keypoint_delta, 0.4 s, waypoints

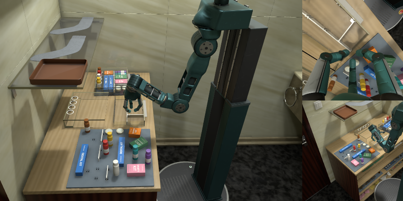R -76 891 1199, -1 100 7, 26 7 -96, 21, tips 0 -19 152, 16 9 152, -17 10 153. Base. Camera 1014, 2 57 82, 100 -4 0

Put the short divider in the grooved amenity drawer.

R470500381487503482512500504i500500500m500500500 B500500500
